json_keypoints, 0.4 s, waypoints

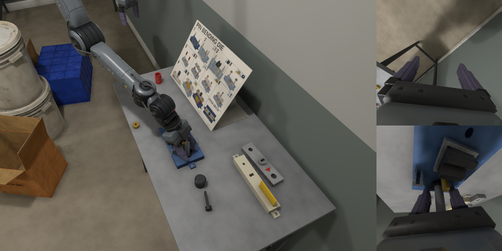R 483 -581 41, 43 -28 -86, 56 83 1, 46. L 150 220 153, 0 0 -100, 48 88 0, 94. Base. Camera 496 -1112 818, -2 65 -76, 100 2 -1
{"right": {"points": [432.1, -546.8, 143.9, 464.8, -607.7, 40.5, 501.7, -553.5, 41.0]}, "left": {"points": [150.7, 220.2, 273.0, 177.7, 270.4, 153.0, 123.3, 170.2, 153.0]}, "base": [0.0, 0.0, 0.000]}

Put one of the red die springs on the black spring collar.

{"right": {"points": [428.2, -535.6, 244.8, 461.4, -596.3, 141.4, 497.8, -541.8, 141.9]}, "left": {"points": [150.6, 220.2, 273.0, 177.6, 270.4, 153.0, 123.3, 170.2, 153.0]}, "base": [0.2, -0.1, 0.000]}
